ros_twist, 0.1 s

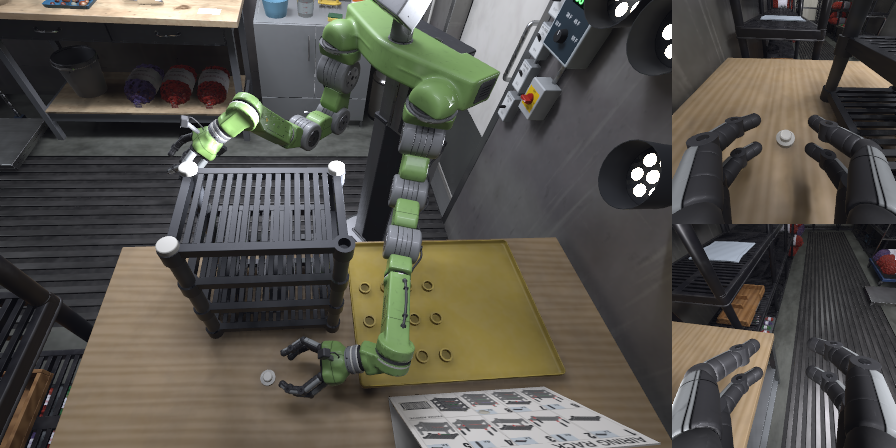R 672 -140 270, 75 -30 -59, -37 -93 0, 52, tips 18 -34 147, 18 34 147, -18 34 147, -18 -34 146. L 684 457 98, 75 -50 -43, -55 -83 1, 52, tips 18 34 147, 18 -34 147, -18 -34 147, -18 34 147. Base. Camera 772 667 947, -40 -46 -79, -81 59 7

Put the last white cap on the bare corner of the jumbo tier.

right_twist: {linear: {x: 0.000, y: 0.000, z: 0.000}, angular: {x: 0.00, y: 0.00, z: 0.00}}
right_gripper: {position: 0.052}
right_thumb: {thumb_x: 0.000, thumb_y: 0.000, thumb_z: 0.000}
right_index: {index_x: 0.000, index_y: 0.000, index_z: 0.000}
right_middle: {middle_x: 0.000, middle_y: 0.000, middle_z: 0.000}
right_ring: {ring_x: 0.000, ring_y: 0.000, ring_z: 0.000}
left_twist: {linear: {x: 0.119, y: -0.097, z: -0.074}, angular: {x: 0.00, y: 0.00, z: 0.00}}
left_gripper: {position: 0.052}
left_thumb: {thumb_x: 0.000, thumb_y: 0.000, thumb_z: 0.000}
left_index: {index_x: 0.000, index_y: 0.000, index_z: 0.000}
left_middle: {middle_x: 0.000, middle_y: 0.000, middle_z: 0.000}
left_ring: {ring_x: 0.000, ring_y: 0.000, ring_z: 0.000}
cmd_vel: {linear: {x: 0.000, y: 0.000}, angular: {z: 0.00}}
